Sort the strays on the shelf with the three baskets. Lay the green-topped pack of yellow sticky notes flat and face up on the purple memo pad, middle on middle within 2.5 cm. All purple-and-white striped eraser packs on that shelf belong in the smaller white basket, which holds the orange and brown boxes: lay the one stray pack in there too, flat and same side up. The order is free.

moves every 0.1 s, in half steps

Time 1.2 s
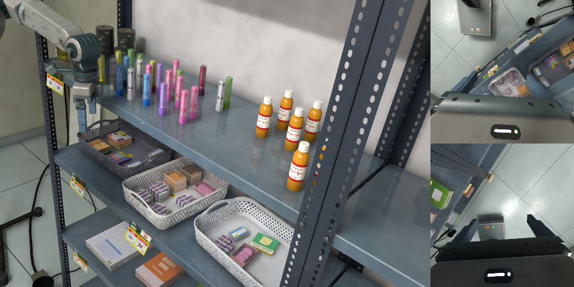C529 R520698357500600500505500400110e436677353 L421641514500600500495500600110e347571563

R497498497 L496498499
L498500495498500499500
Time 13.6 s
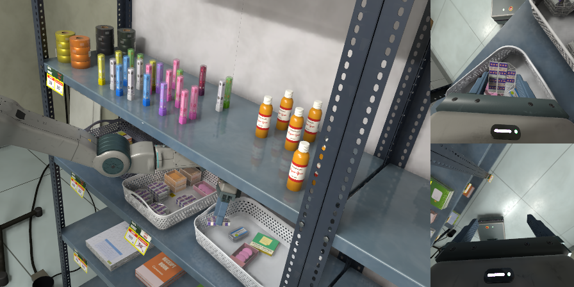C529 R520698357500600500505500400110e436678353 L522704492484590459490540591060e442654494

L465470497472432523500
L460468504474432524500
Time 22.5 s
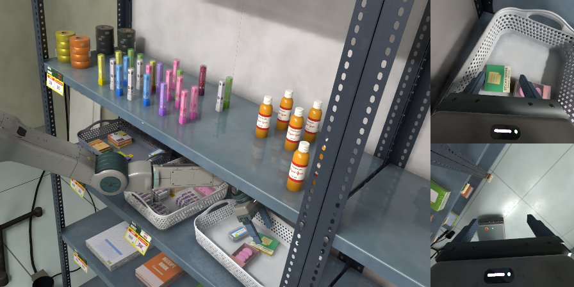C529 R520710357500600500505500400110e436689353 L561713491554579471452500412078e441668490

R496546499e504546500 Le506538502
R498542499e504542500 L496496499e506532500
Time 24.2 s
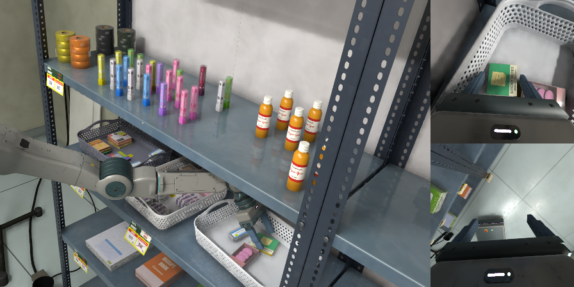C529 R520720357500600500505500400110e436699353 L563721493554579471452500412078e444671491

L494514498
hold
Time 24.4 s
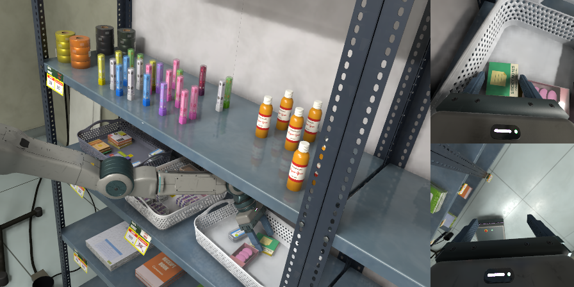C529 R520720357500600500505500400110e436699353 L564723493554579471452500412078e445670491

hold
L494496498500500500497
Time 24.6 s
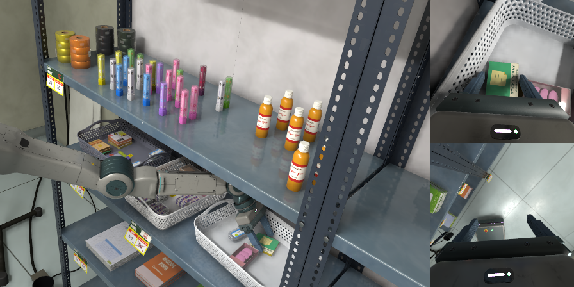C529 R520720357500600500505500400110e436699353 L564724493554579471452500412078e445670491

hold
hold
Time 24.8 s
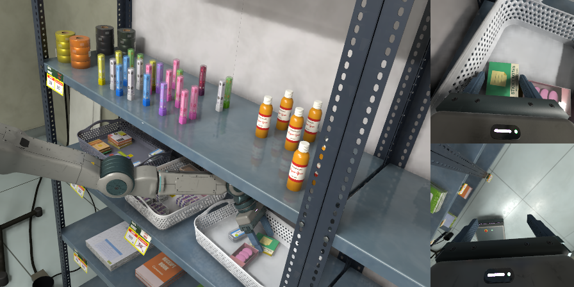C529 R520720357500600500505500400110e436699353 L564724493554579471452500412078e445669491

hold
hold
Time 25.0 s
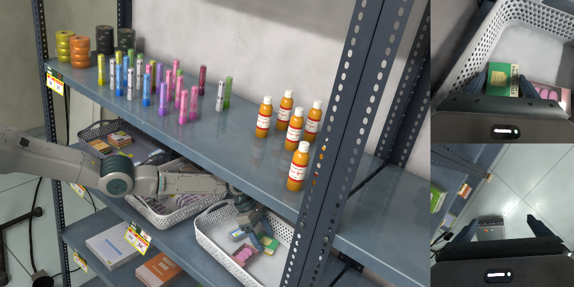C529 R520720357500600500505500400110e436699353 L564724493554579470452500412075e445669491

L492496499500500500497
hold
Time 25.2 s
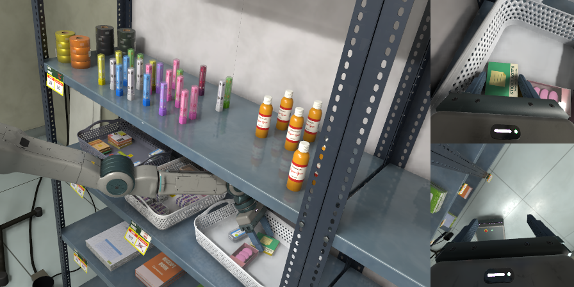C529 R520720357500600500505500400110e436699353 L564724493554579470452500412072e445669491

L492496499500500500497
hold
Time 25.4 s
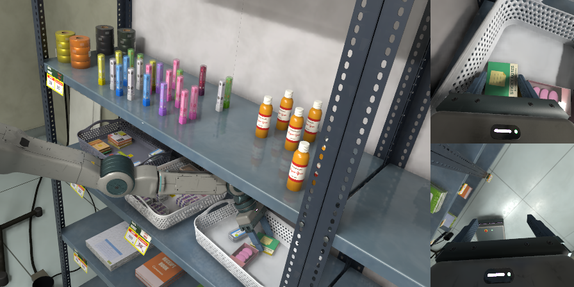C529 R520720357500600500505500400110e436699353 L564724493554579470452500412069e445669491

L492496499500500500497
hold
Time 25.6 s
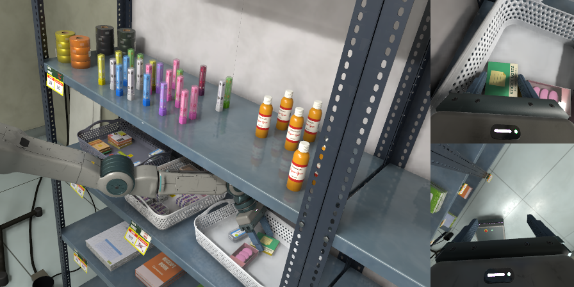C529 R520720357500600500505500400110e436699353 L564724493554579470452500412069e445669491

hold
L493496497
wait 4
L490496498
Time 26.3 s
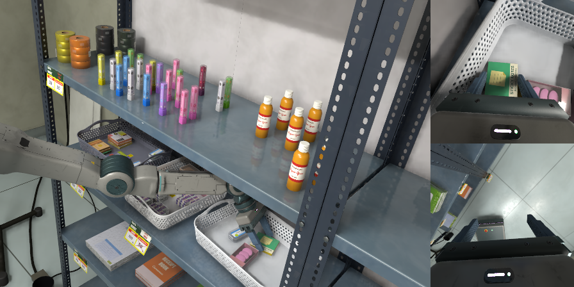C529 R520720357500600500505500400110e436699353 L564724493554579470452500412069e445669491

L488496498
hold
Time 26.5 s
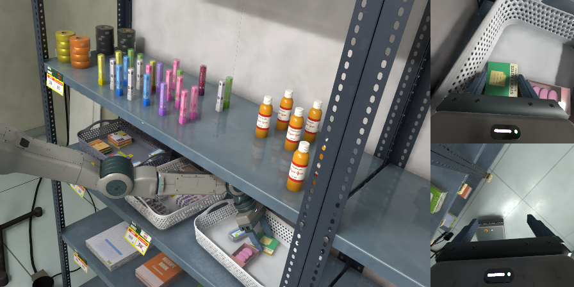C529 R520720357500600500505500400110e436699353 L563724493554579470452500412069e445670491

hold
hold
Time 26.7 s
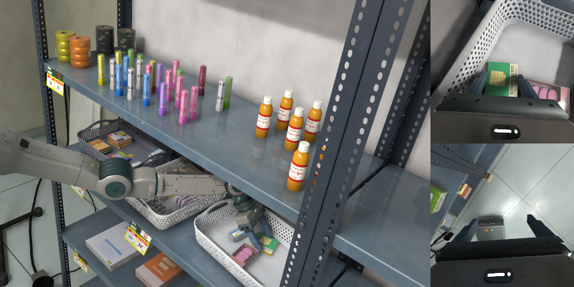C529 R520720357500600500505500400110e436699353 L563724493554579470452500412069e444672491

hold
L494482498
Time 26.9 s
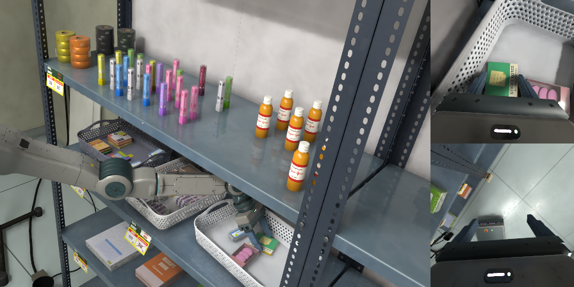C529 R520720357500600500505500400110e436699353 L563724493554579470452500412069e444672491

L494466498
L490444503
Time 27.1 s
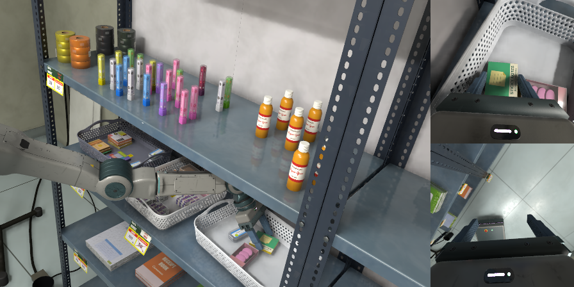C529 R520720357500600500505500400110e436699353 L563721493554579470452500412069e444672491

L481426510
R496498500 L460412525500504500500
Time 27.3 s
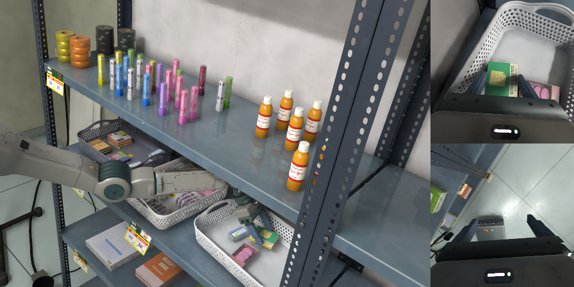C529 R520720357500600500505500400110e436699353 L562716494554579470452500412069e443674492

L440402543500508500500
L418410563500512500500
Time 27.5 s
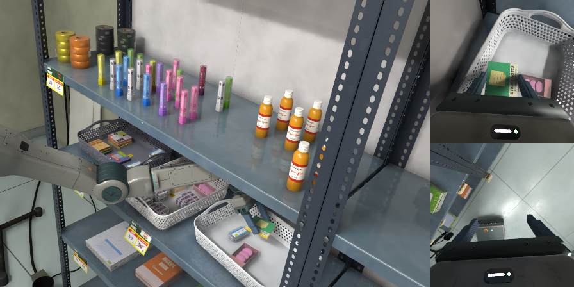C529 R520721357500600500505500400110e436699353 L557708498553579469450500413069e441678494

L405422575499514497500
L394440586499514497500
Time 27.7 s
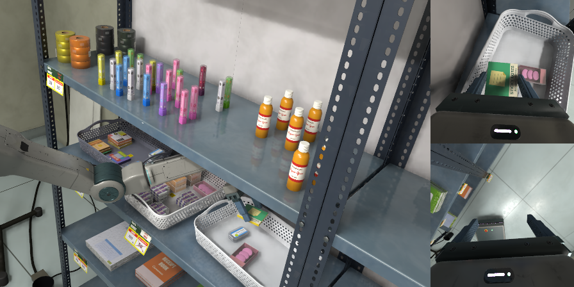C529 R520720357500600500505500400110e436699353 L550702504553579467447500415069e437682500

L388456590497516497500
L385472593496518499500
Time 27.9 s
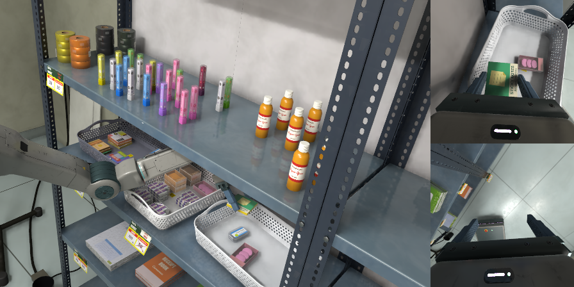C529 R520720357500600500505500400110e436699353 L541699512552578465444500417069e431686507

L384484595496518499500
L383492596498518499500
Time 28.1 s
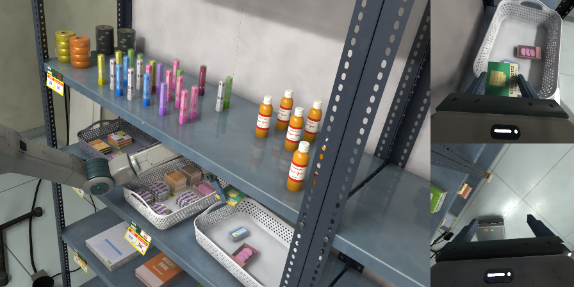C529 R520720357500600500505500400110e436699353 L532698519550577462440500420069e425689515

L383498596500520500500
L383502598502520501500
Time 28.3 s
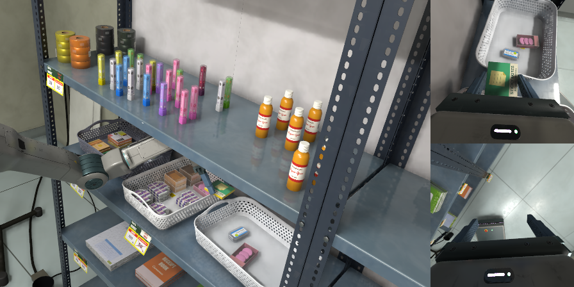C529 R520720357500600500505500400110e436699353 L522698527548578459436500424069e417691524

L383502598504522501500
L383502596503522503500
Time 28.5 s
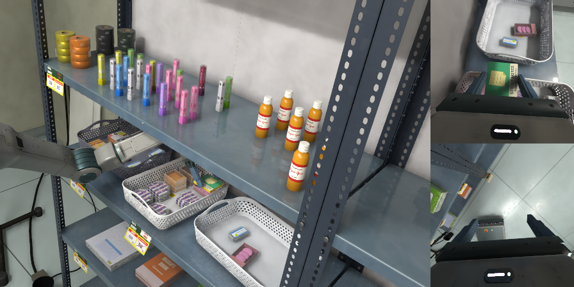C529 R520720357500600500505500400110e436699353 L513699536546578457431500427069e410691532

L383500596501524503500
L383498596499524502500
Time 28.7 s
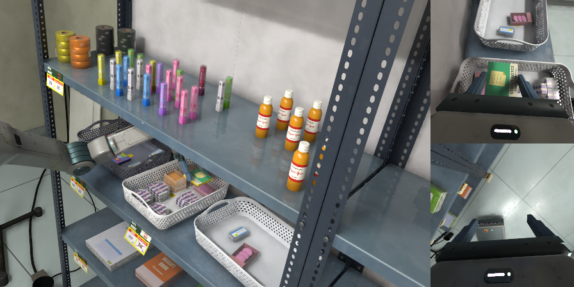C529 R520720357500600500505500400110e436699353 L504699544542579455427500432069e403689539

L383498596500524500500
L383496596498522499500
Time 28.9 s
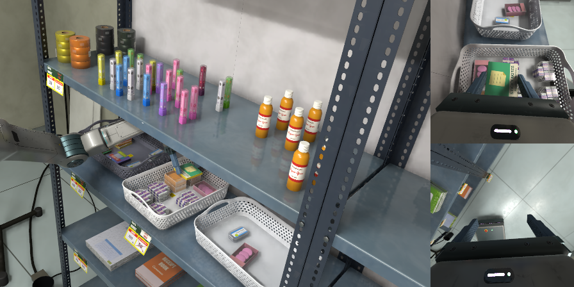C529 R520720357500600500505500400110e436699353 L494699552539579452422500437069e395687546

L382494594496522499500
L382490594494524498500
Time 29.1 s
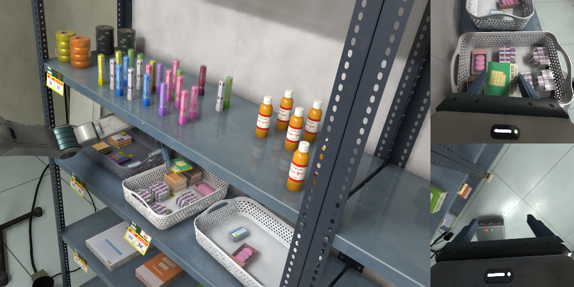C529 R520720357500600500505500400110e436699353 L485699560536578449419500442069e387683552

L382488594494524498500
L381488591494526498500
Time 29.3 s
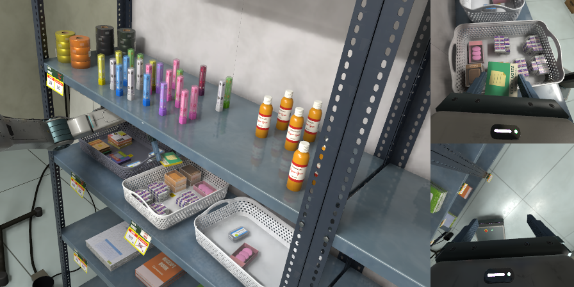C529 R520720357500600500505500400110e436699353 L476698567533577445415499448069e380679557

L381490591497526497500
L379494591499528497500
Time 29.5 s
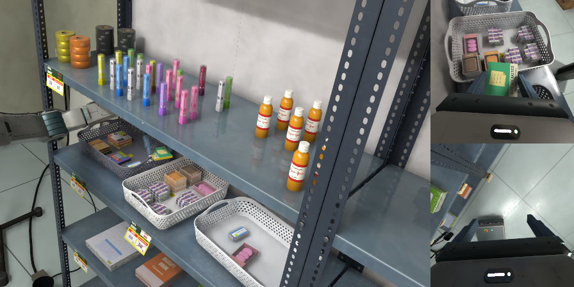C529 R520720357500600500505500400110e436699353 L466698575529576442411500454069e374674561

L377498590503530499500
L376512587504532500500
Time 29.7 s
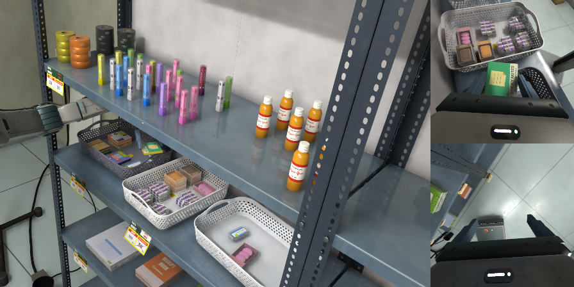C529 R520720357500600500505500400110e436699353 L457698583525576440407500462069e370670564

L377524585508534501500
L378542582510534502500
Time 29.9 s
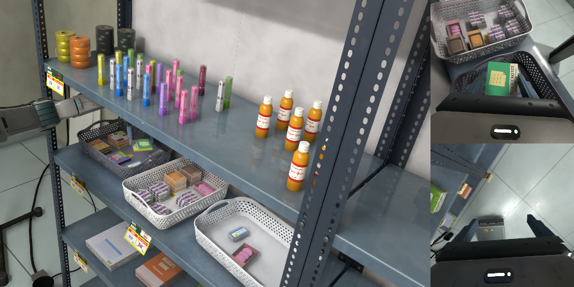C529 R520720357500600500505500400110e436699353 L447701590519577439404501471069e366667566

L380552578514534503500
L386556572518532505500
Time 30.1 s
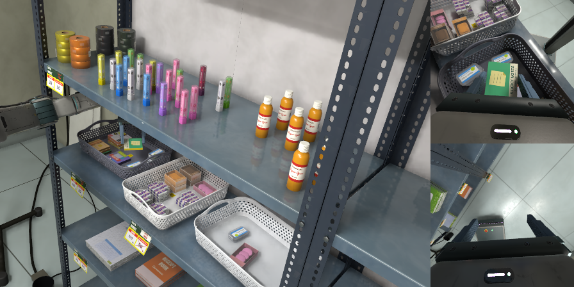C529 R520720357500600500505500400110e436699353 L438705596513579441402501480069e365665566

L395550567519530505500
L415540553518526505500
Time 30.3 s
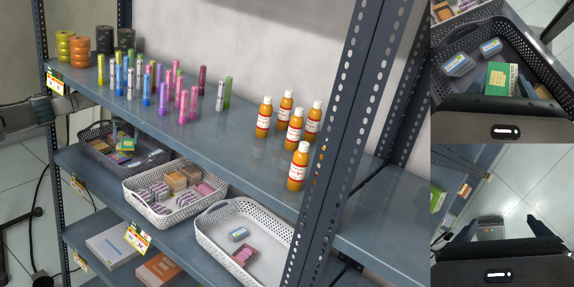C529 R520720357500600500505500400110e436699353 L429710602508582444401501488069e363664567

L435526539516520504500
L459514523
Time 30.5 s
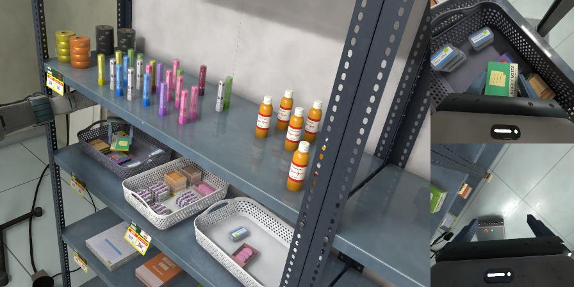C529 R520720357500600500505500400110e436699353 L425712606504585447400501494069e361663567

hold
hold
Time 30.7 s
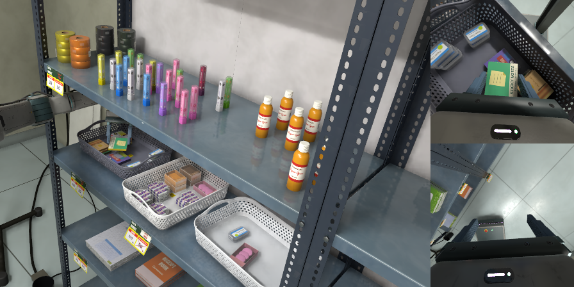C529 R520720357500600500505500400110e436699353 L423713607503585448400500495069e361663568

L495496496502502501500
hold
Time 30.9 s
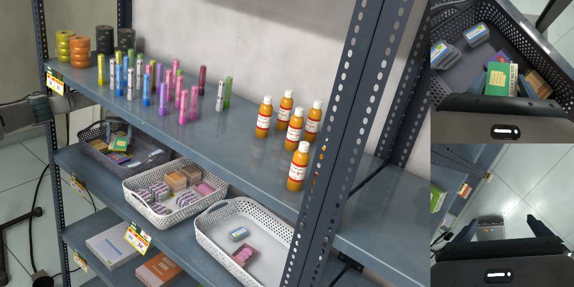C529 R520720357500600500505500400110e436699353 L423713607502586448400500495069e361663568

hold
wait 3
L500496496
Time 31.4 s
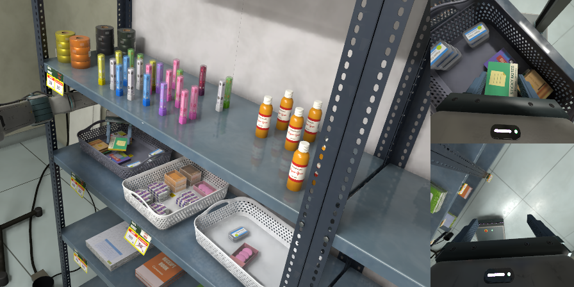C529 R520720357500600500505500400110e436699353 L423713607502586448400500496069e360663568

hold
hold
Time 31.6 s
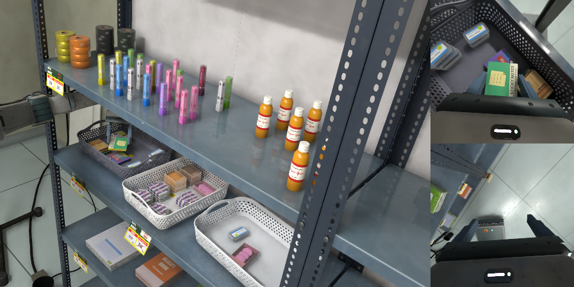C529 R520720357500600500505500400110e436699353 L423713606502586448400500496069e361663568

hold
hold
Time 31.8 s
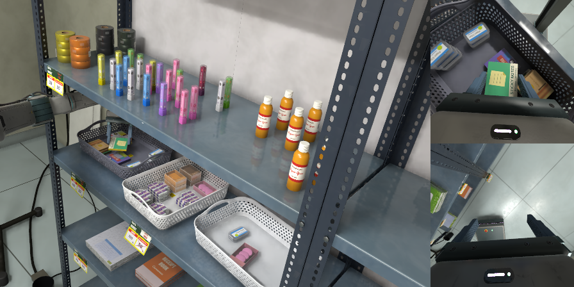C529 R520720357500600500505500400110e436699353 L424713606502586448400500496069e361663568

L499498476492498499500
L499502457484498498500
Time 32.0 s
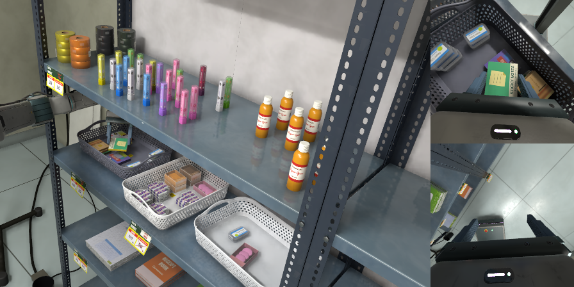C529 R520720357500600500505500400110e436699353 L424713605502585447400500495069e361663568

L499512446479500498500
L499522448481500499500
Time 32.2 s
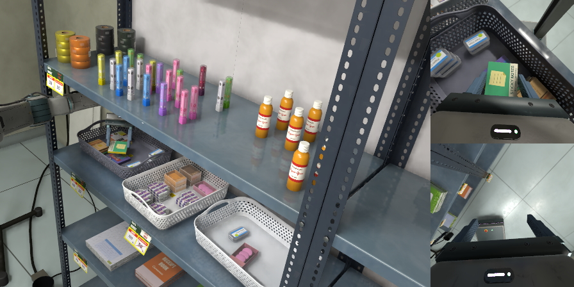C529 R520720357500600500505500400110e436699353 L424714601503581442400500495069e359663567

L498528461
L499528476494500500500
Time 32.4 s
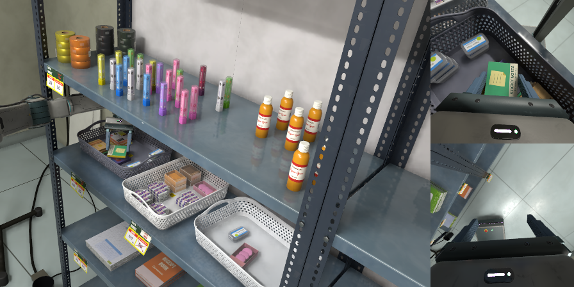C529 R520720357500600500505500400110e436699353 L424717598503579439400500495069e359665567

L498526489
L498522495500500500513
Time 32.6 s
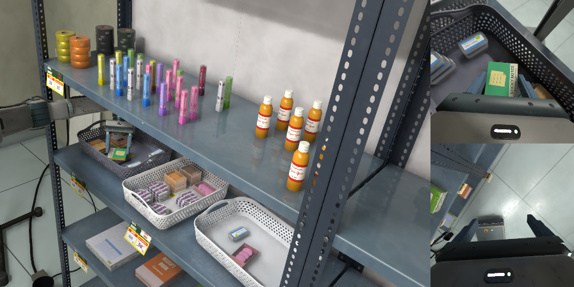C529 R520720357500600500505500400110e436699353 L424719597503579438400500495069e359667567

L497514497
L497506497500500500500
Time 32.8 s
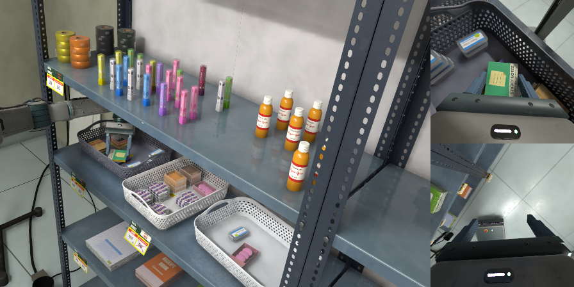C529 R520720357500600500505500400110e436699353 L424721597503579438400500495070e360668566

hold
hold
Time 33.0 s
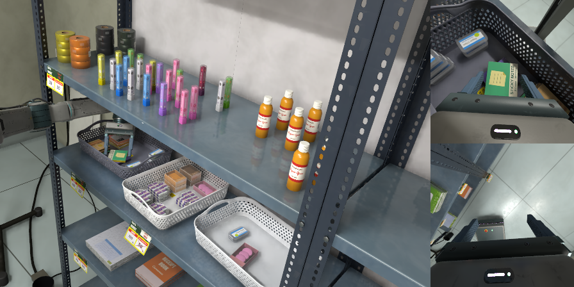C529 R520720357500600500505500400110e436699353 L424721597503579438400500495082e360668566

hold
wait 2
L497482497
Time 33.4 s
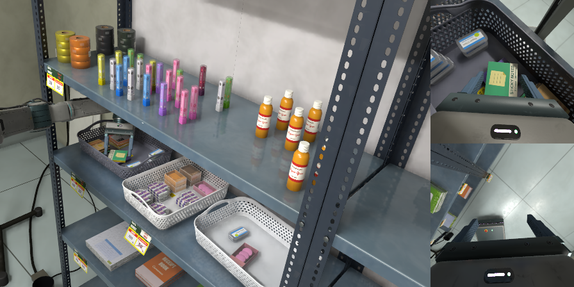C529 R520720357500600500505500400110e436699353 L424721597503579438400500495082e360668566

L498466495
L505448487498500499500
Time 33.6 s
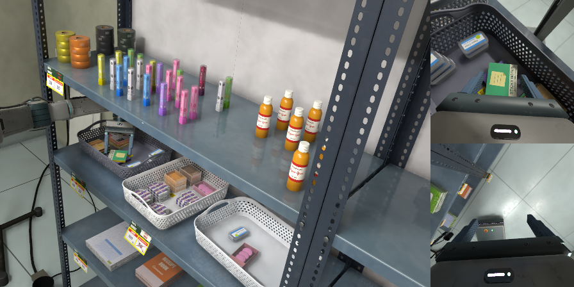C529 R520720357500600500505500400110e436699353 L424718597503579438400500495082e359667566

L517440472496500499500
L536436445492500499500
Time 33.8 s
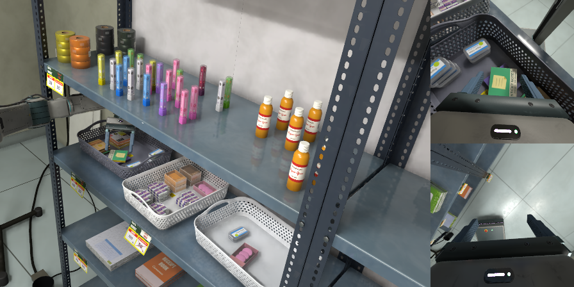C529 R520720357500600500505500400110e436699353 L426714595503578437400500495082e359665567

L554436422488500498500
R499498497 L562436402485500499500
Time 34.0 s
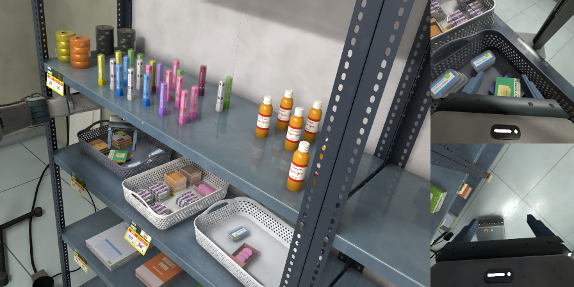C529 R520720357500600500505500400110e436699353 L431709589503576435400500495082e358664567

L563436392485500499500
L556440393487500499500
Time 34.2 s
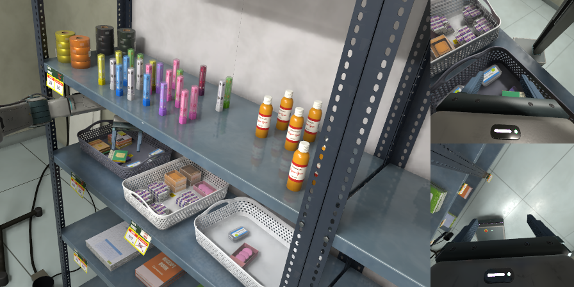C529 R520721357500600500505500400110e436699353 L436704580503573432400500495082e359665567

L546444402487500499500
L535454421
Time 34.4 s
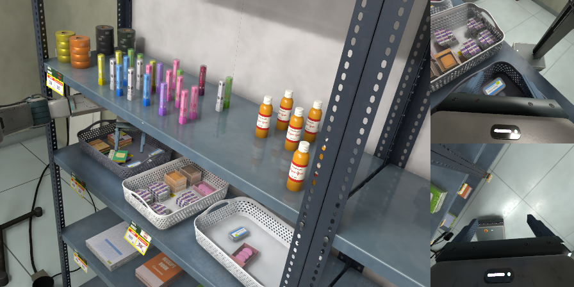C529 R520720357500600500505500400110e436699353 L440700573503571430400500496082e359665567

L523464440494500500500
L512478464
